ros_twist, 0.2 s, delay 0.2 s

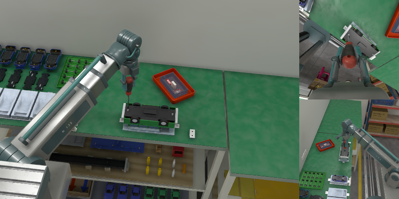R 494 -298 238, 0 0 -100, 67 -74 0, 28. Base. Camera -562 -425 1337, 67 2 -74, 9 -99 5

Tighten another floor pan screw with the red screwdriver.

twist: {linear: {x: -0.003, y: 0.008, z: -0.001}, angular: {x: 0.00, y: 0.00, z: 2.15}}
gripper: {position: 0.023}
cmd_vel: {linear: {x: 0.000, y: 0.000}, angular: {z: 0.00}}
